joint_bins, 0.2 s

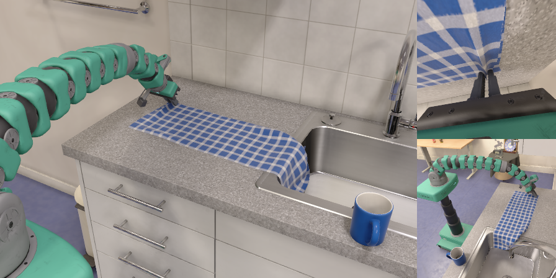R joints -19 30 2 4 -15 13 25, 915 192 18, 62 -1 -79, 3 100 1, 9. Torso joints 437. Camera -257 -625 713, 74 43 -51, 49 -87 -1

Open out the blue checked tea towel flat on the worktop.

128 127 128 129 128 127 128 19 128
